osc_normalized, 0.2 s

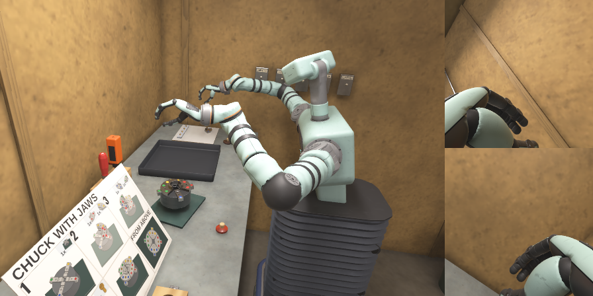R 617 -395 255, 49 4 -87, 86 -17 47, 20, tips 13 23 104, 18 56 105, 3 56 105. L 591 319 385, 81 12 -58, -54 -25 -81, 20, tips 13 -23 105, 17 -56 105, 3 -55 105. Base. Camera 308 1112 678, 11 -90 -41, -99 -15 6

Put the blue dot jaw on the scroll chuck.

[0.018, -0.291, -0.185, -0.018, 0.244, 0.003, 0.48, 0.000, 0.000, 0.000, 0.000, 0.000, 0.000, 0.000, 0.000, 0.000, 0.000, 0.000, 0.000, 0.000, 0.000, 0.000, 0.51, 0.000, 0.000, 0.000, 0.000, 0.000, 0.000, 0.000, 0.000, 0.000, 0.000, 0.000, 0.000]
